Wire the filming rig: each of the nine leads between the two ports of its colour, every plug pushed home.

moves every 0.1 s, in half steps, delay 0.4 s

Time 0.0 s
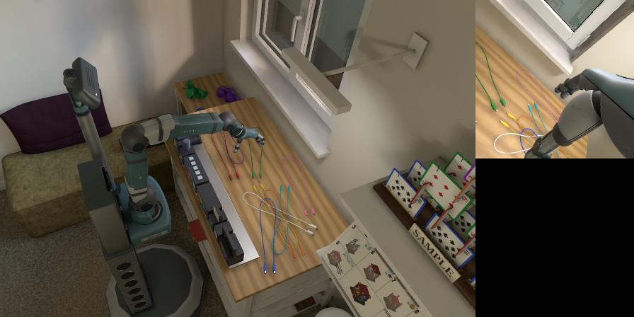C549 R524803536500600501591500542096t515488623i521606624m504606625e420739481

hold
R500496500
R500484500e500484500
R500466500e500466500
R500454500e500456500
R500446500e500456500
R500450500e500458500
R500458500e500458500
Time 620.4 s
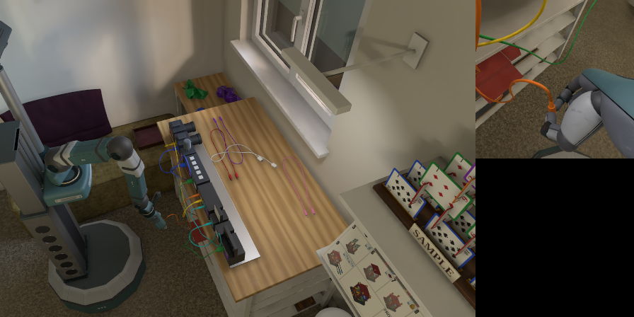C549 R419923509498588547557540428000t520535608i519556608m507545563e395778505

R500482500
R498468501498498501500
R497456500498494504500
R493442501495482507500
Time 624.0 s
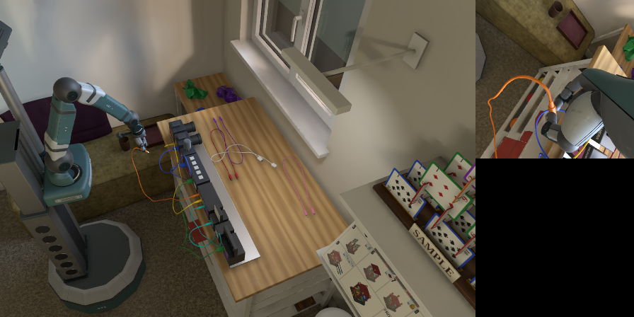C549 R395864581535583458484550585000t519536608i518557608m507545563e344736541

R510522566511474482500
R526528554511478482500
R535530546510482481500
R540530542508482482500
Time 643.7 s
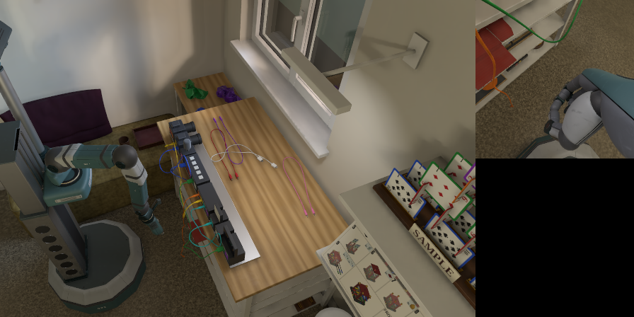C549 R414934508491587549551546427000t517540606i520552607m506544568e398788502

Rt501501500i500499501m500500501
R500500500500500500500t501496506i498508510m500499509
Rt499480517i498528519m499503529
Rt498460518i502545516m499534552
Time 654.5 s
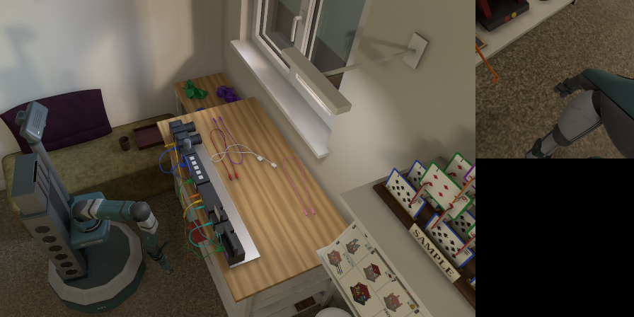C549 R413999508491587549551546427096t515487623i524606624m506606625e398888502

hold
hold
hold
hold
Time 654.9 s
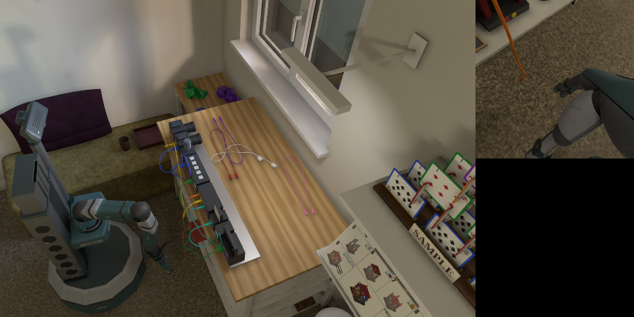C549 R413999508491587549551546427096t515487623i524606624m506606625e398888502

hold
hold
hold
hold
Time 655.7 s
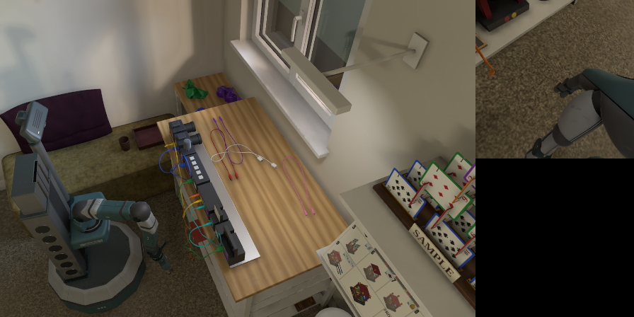C549 R413999508491587549551546427096t515487623i524606624m506606625e398888502

hold
hold
hold
hold
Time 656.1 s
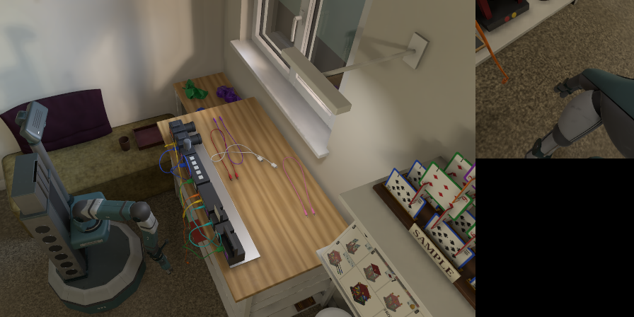C549 R413999508491587549551546427096t515487623i524606624m506606625e398888502

hold
hold
hold
hold
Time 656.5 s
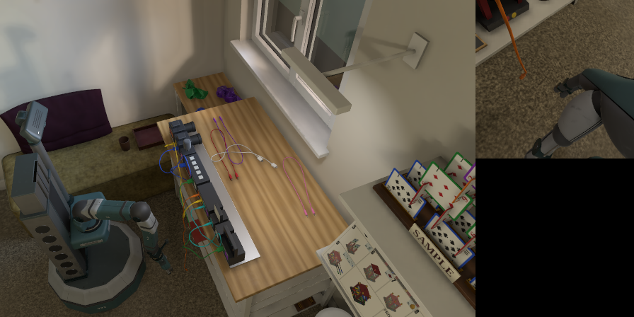C549 R413999508491587549551546427096t515487623i524606624m506606625e398888502

hold
hold
hold
hold
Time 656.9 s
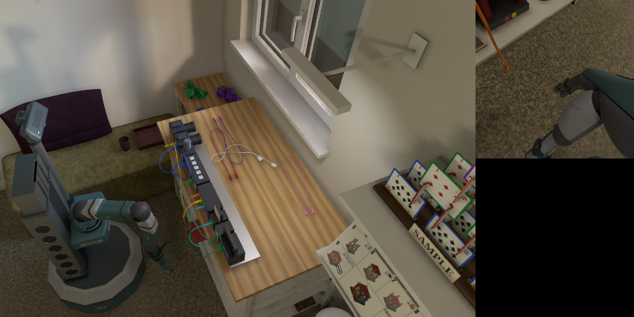C549 R413999508491587549551546427096t515487623i524606624m506606625e398888502

hold
hold
hold
hold
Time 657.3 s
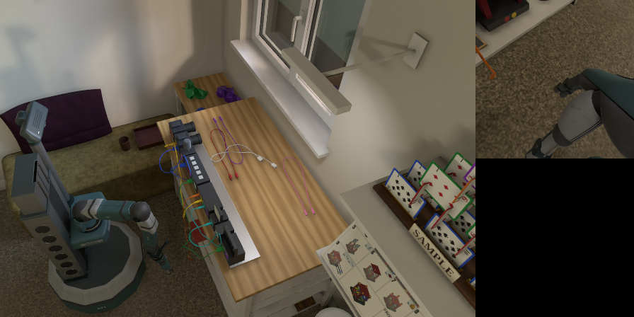C549 R413999508491587549551546427096t515487623i524606624m506606625e398888502

hold
hold
hold
hold
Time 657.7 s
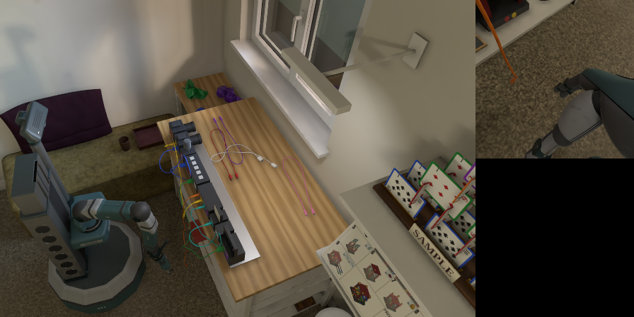C549 R413999508491587549551546427096t515487623i524606624m506606625e398888502

hold
hold
hold
hold
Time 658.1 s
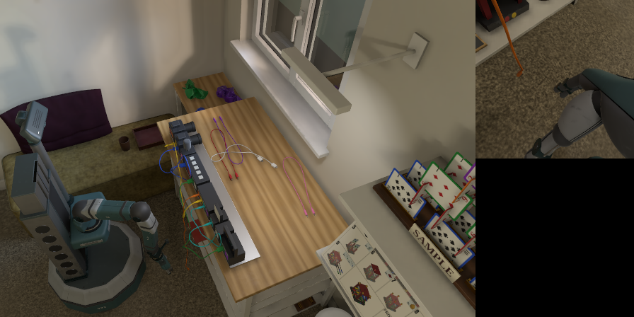C549 R413999508491587549551546427096t515487623i524606624m506606625e398888502

hold
hold
hold
hold
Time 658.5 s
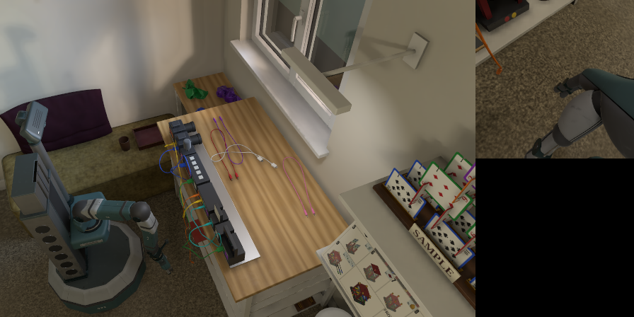C549 R413999508491587549551546427096t515487623i524606624m506606625e398888502

hold
hold
hold
hold
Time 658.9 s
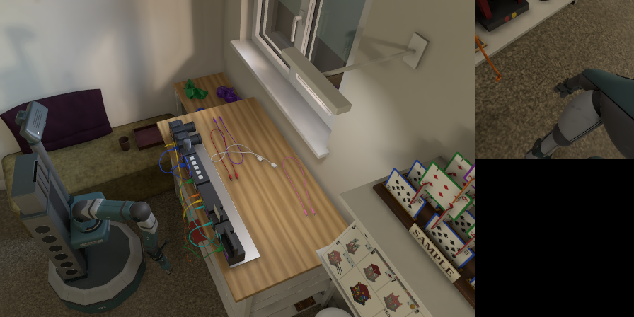C549 R413999508491587549551546427096t515487623i524606624m506606625e398888502

hold
hold
hold
hold
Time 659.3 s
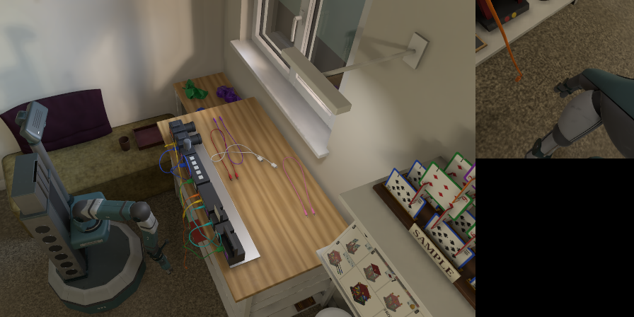C549 R413999508491587549551546427096t515487623i524606624m506606625e398888502

hold
hold
hold
hold
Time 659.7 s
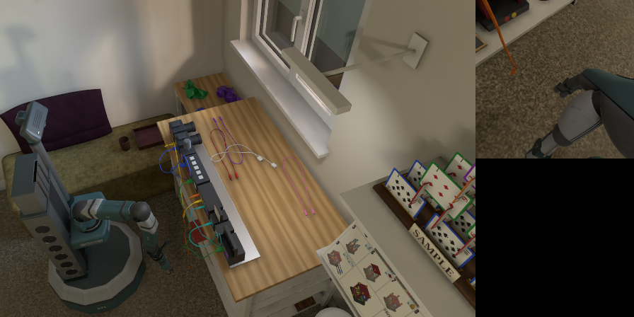C549 R413999508491587549551546427096t515487623i524606624m506606625e398888502

hold
hold
hold
hold
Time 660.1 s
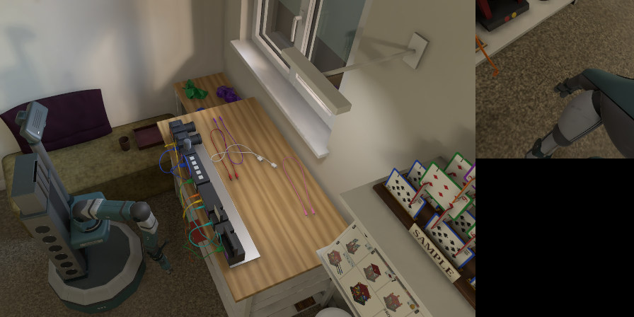C549 R413999508491587549551546427096t515487623i524606624m506606625e398888502

hold
hold
hold
hold
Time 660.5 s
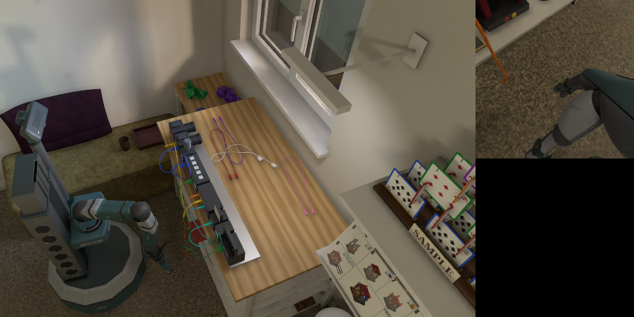C549 R413999508491587549551546427096t515487623i524606624m506606625e398888502

hold
hold
hold
hold
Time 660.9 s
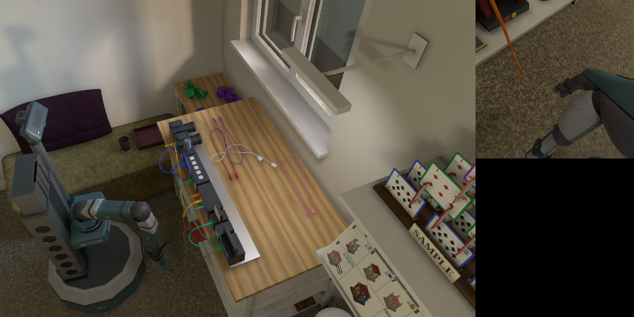C549 R413999508491587549551546427096t515487623i524606624m506606625e398888502

hold
hold
hold
hold
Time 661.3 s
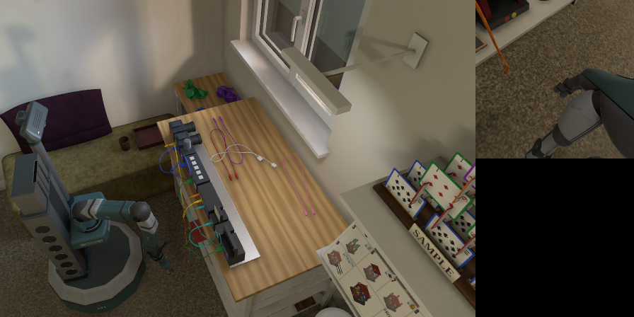C549 R413999508491587549551546427096t515487623i524606624m506606625e398888502

hold
hold
hold
hold
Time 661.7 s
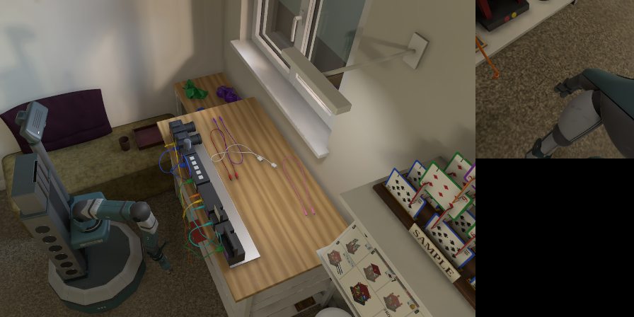C549 R413999508491587549551546427096t515487623i524606624m506606625e398888502

hold
hold
hold
hold
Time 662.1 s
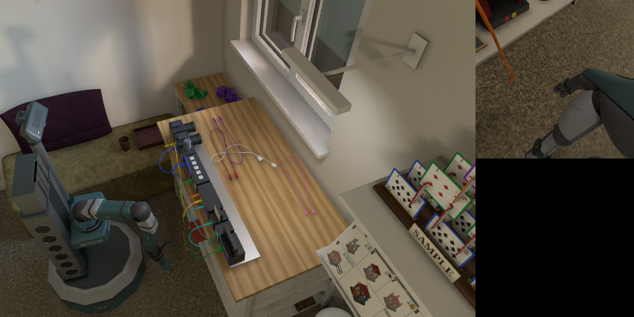C549 R413999508491587549551546427096t515487623i524606624m506606625e398888502

hold
hold
hold
hold
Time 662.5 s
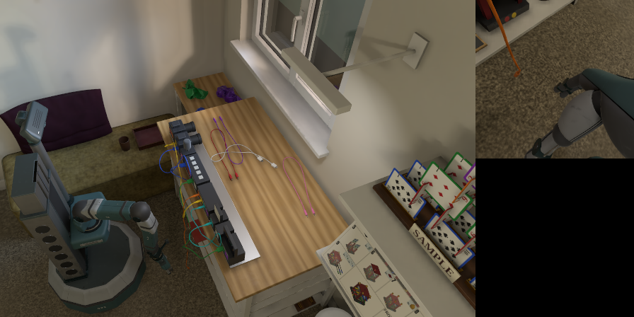C549 R413999508491587549551546427096t515487623i524606624m506606625e398888502

hold
hold
hold
hold
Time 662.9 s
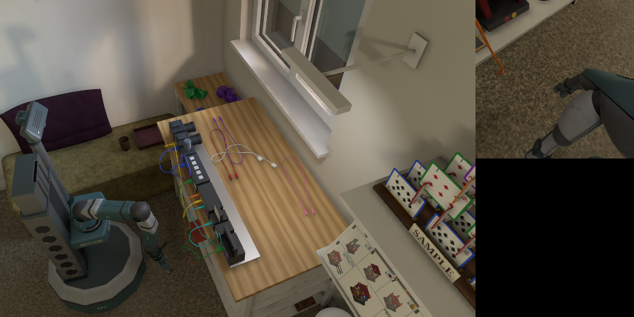C549 R413999508491587549551546427096t515487623i524606624m506606625e398888502

hold
hold
hold
hold
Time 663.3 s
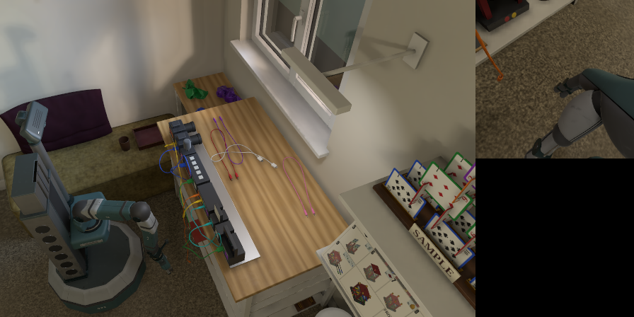C549 R413999508491587549551546427096t515487623i524606624m506606625e398888502

hold
hold
hold
hold
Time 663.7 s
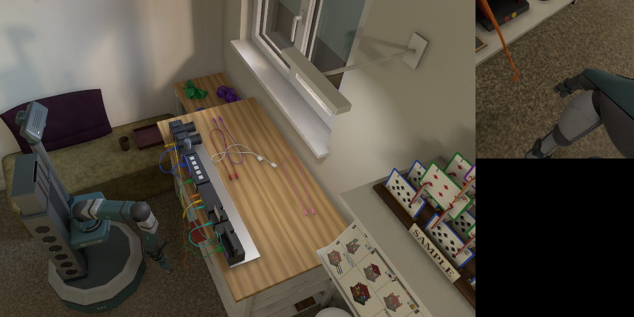C549 R413999508491587549551546427096t515487623i524606624m506606625e398888502

hold
hold
hold
hold
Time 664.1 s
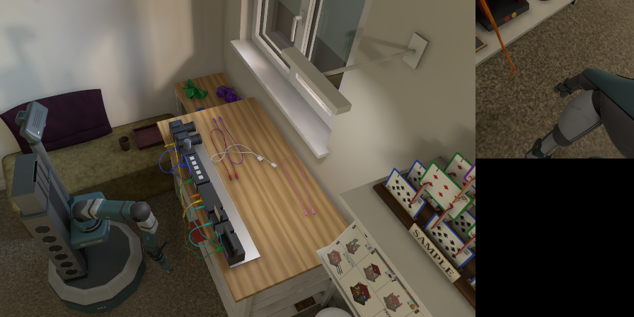C549 R413999508491587549551546427096t515487623i524606624m506606625e398888502

hold
hold
hold
hold
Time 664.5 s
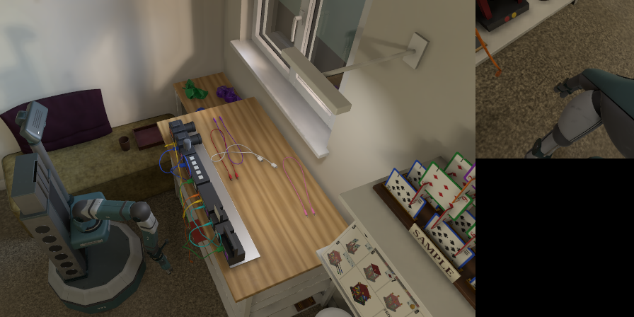C549 R413999508491587549551546427096t515487623i524606624m506606625e398888502

hold
hold
hold
hold
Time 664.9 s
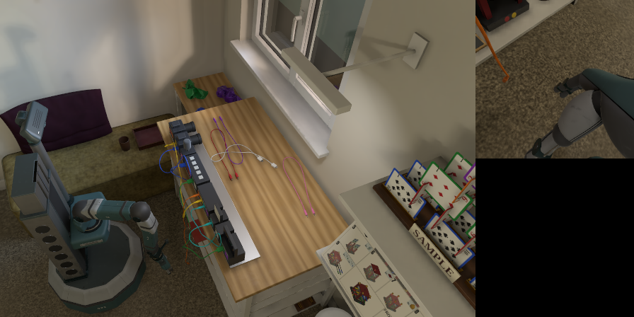C549 R413999508491587549551546427096t515487623i524606624m506606625e398888502

hold
hold
hold
hold
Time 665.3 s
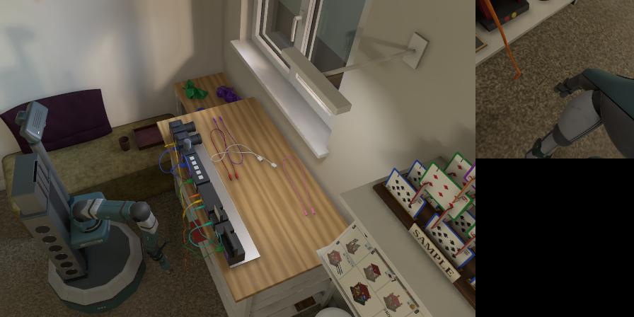C549 R413999508491587549551546427096t515487623i524606624m506606625e398888502

hold
hold
hold
hold
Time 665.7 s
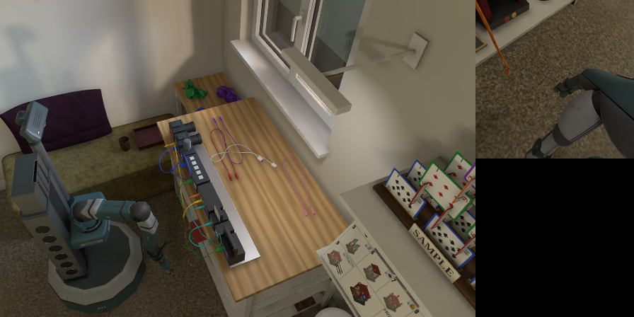C549 R413999508491587549551546427096t515487623i524606624m506606625e398888502

hold
hold
hold
hold
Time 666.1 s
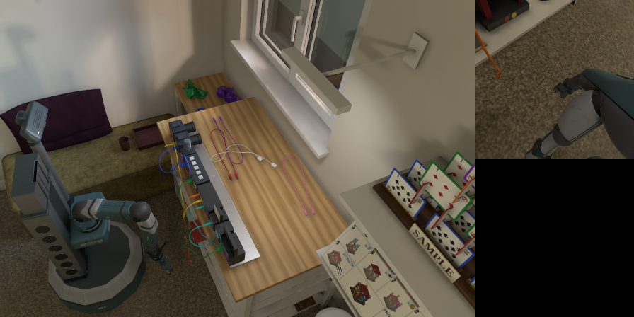C549 R413999508491587549551546427096t515487623i524606624m506606625e398888502

hold
hold
hold
hold
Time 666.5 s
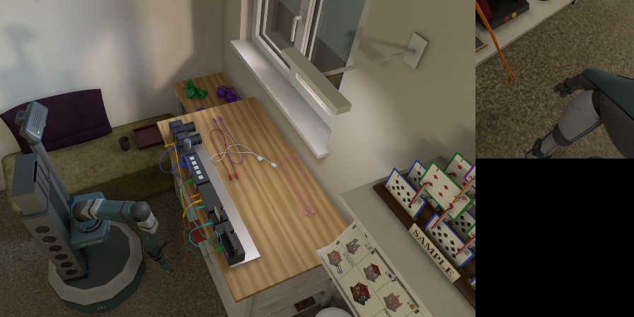C549 R413999508491587549551546427096t515487623i524606624m506606625e398888502

hold
hold
hold
hold
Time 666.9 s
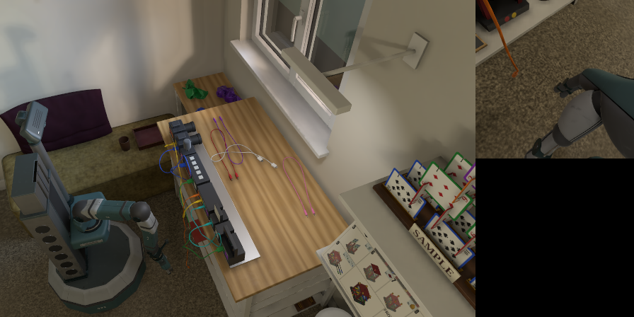C549 R413999508491587549551546427096t515487623i524606624m506606625e398888502

hold
hold
hold
hold
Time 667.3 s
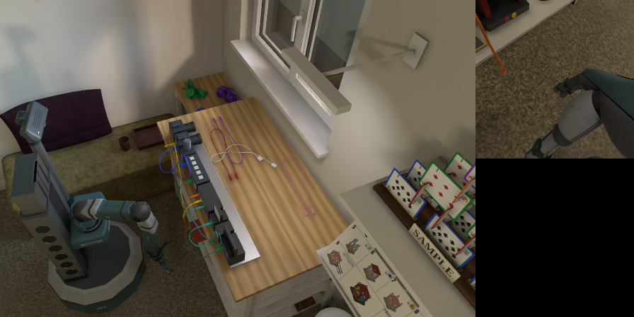C549 R413999508491587549551546427096t515487623i524606624m506606625e398888502

hold
hold
hold
hold
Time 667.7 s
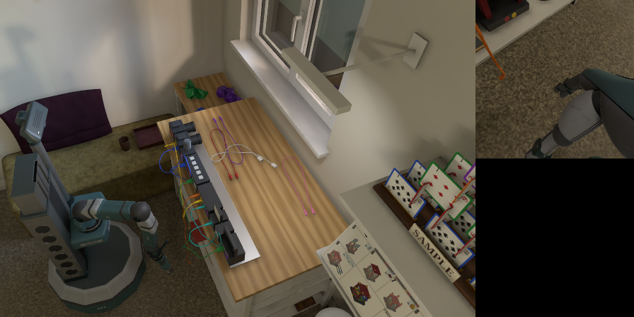C549 R413999508491587549551546427096t515487623i524606624m506606625e398888502

hold
hold
hold
hold
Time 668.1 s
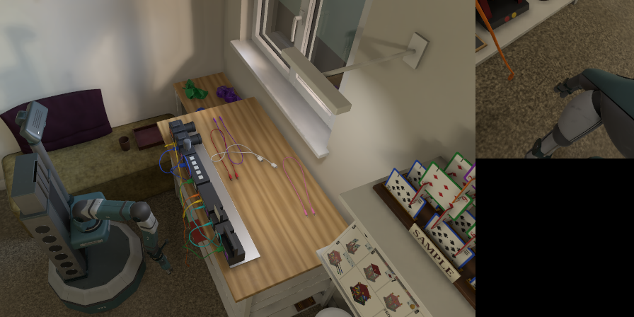C549 R413999508491587549551546427096t515487623i524606624m506606625e398888502

hold
hold
hold
hold
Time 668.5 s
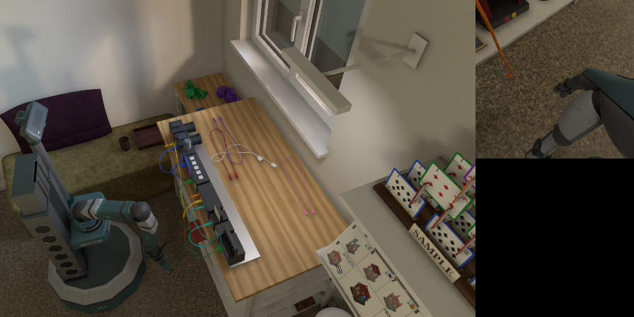C549 R413999508491587549551546427096t515487623i524606624m506606625e398888502

R508510501499498496500t500503501i500496501m500496500
R517522501496496490500t500512501i500488501m500488500
R528536505495494483500i500487501
R539550505494492476500t500513501i500489500m500488500
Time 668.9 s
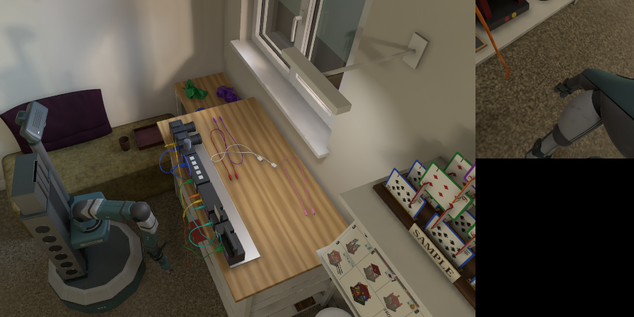C549 R413999508491587549551546427096t515487623i524606624m506606625e398888502

R545560506492490473500t500511500i500490500m500488500
R546562504493490471500t500512500i500489500m500488500
R548562506492492470500t500511500i500489500m500488500
R548564506492492470500t500511500i500489500m500488500
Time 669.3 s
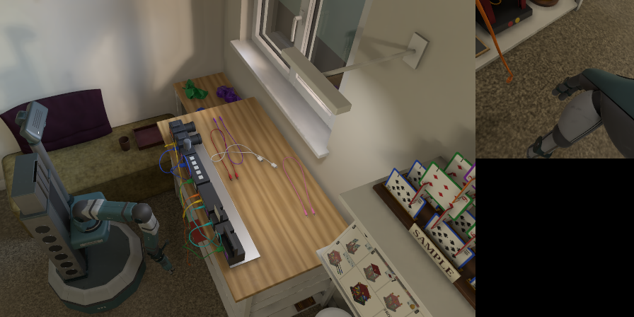C549 R416999508495588547555542428089t515495624i523597626m506599625e400893502

R546562504492492470500t500509500i500496500m500495500
R542556503492494473500t500502500i500495500m500495500
R531544502494496478500t500503500
R520530501495498486500t500501500
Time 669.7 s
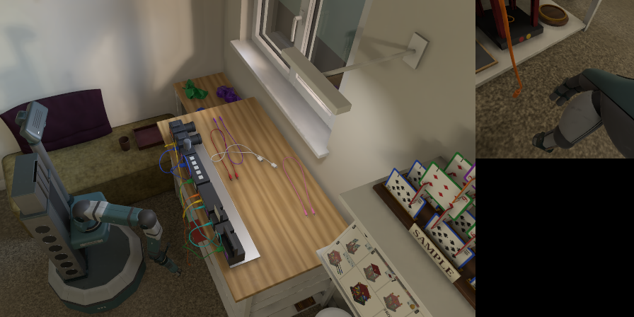C549 R428999509511590542568524430057t515510625i523582626m506583625e403911504

R511514501t501508499i500495499m500496499
R504504499500500497500t500503499i500498499m500498499
Rt500501500i500501500m501500500
R500500500500500500500
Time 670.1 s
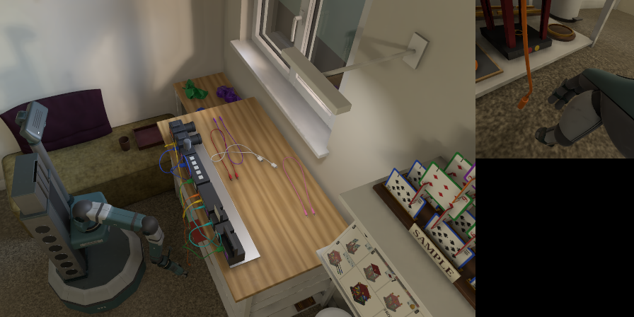C549 R437999510526588539574507433043t515517625i523575626m506575625e402928506

hold
Rt500499500m500501500
Rt500505500i500495500m500495500
R503498503
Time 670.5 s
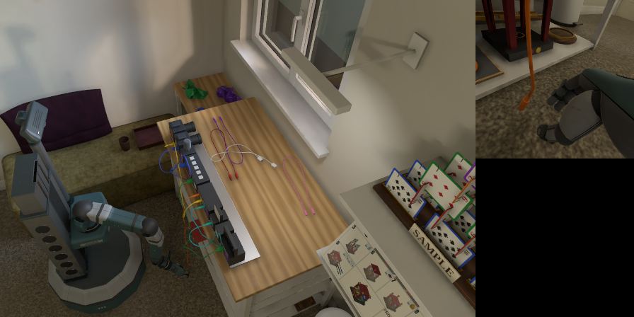C549 R439999510529588538575504434037t515521624i523573625m506573625e402932507

R505496506500498500500i500495500
R511494512500496500500t500501500i500499500m500499500
R513494518500494500500t500505499i500497499m499497499
R517494522499494498500t500502500i500498500m500498500
R518492524499494498500t500506499i500497499m500497499
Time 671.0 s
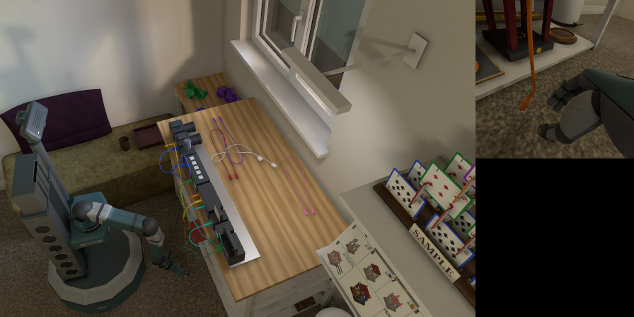C549 R439999511529588538575505434031t515524624i523570626m507570625e402931507

R517492522500494500500t501511498i500494499m500495499
R516492521498494501500t500502500i500499500m500499500
R512494516t500496501i500501501m500501501
R508496509500498500500
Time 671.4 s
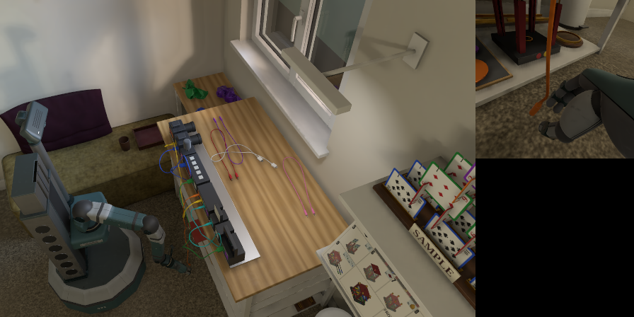C549 R442999515528588539578504437025t515527624i523567625m506567625e402930509

R504498505
hold
hold
hold
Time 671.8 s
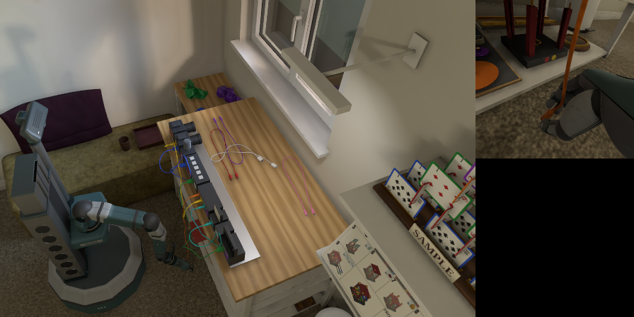C549 R445999518526588540580504440021t516530624i523566625m507566625e403929512

R498502501t500505500i500495500m500495500
hold
R500502500t500505500i500494500m500495500
Rt500505500i500494500m500495500
Ri500494500m500495500
Rt499504500i500494500m500495500
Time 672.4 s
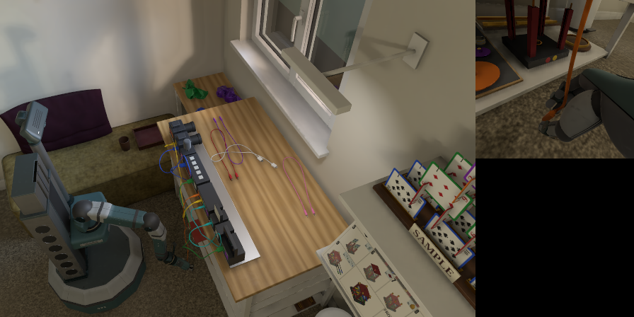C549 R445999519526588540580504440020t516529624i523564626m507564625e403929513

Rt499505500i500494500m500495500
Ri500494500m500495500
Rt500501499i500497499m500499499
Rt501508497i499496498m499496498
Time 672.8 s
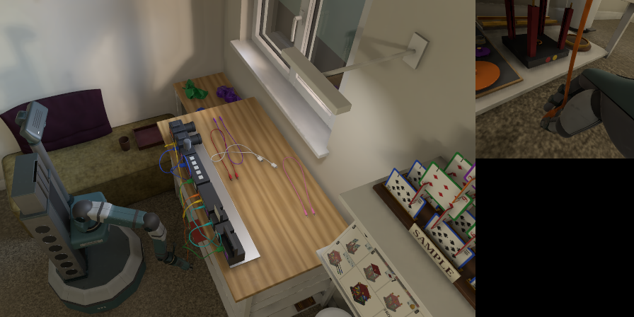C549 R445999519526588540580504440008t516534624i524557626m507558625e403929513

Rt502515494i498493496m499494496
Rt503518493i499496497m499493496
Rt503514495i499498497m500495497
Rt502512496i499496498m500493497
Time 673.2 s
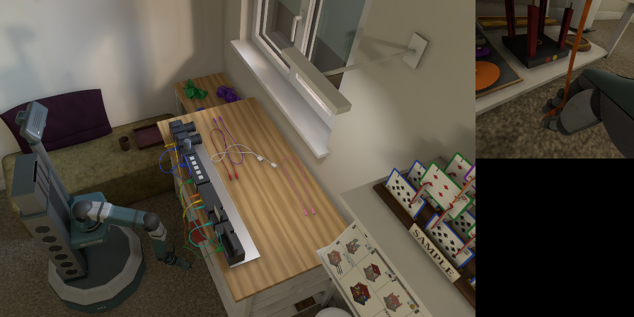C549 R445999519526588540580504440004t515535625i524552626m507555626e403929513

Rt501511497i498494498m500492497
Rt500511497
hold
Rt500512496m499491496
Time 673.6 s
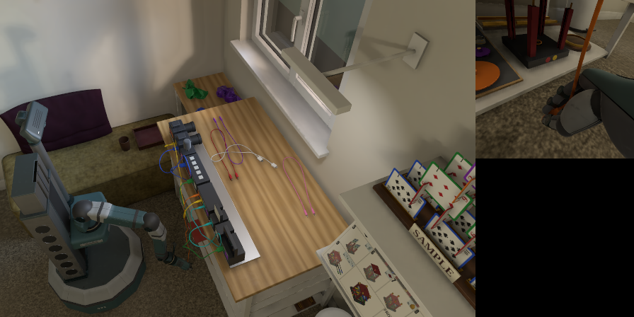C549 R445999519526588540580504440000t516539623i524553625m506556625e403929513

hold
hold
Rt500513496
hold
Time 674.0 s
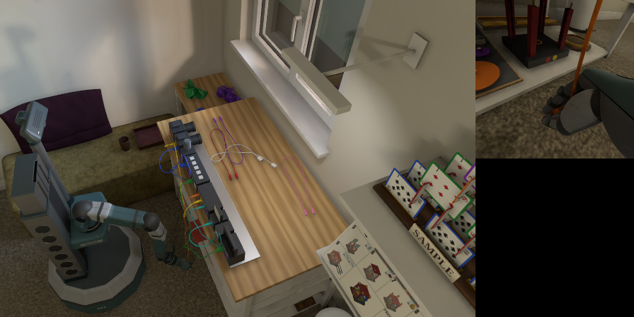C549 R445999519526588540580504440000t516539624i524552625m506556626e403929513

hold
Rt500513495i498492497m500491495
Rt500514495m500490495
hold
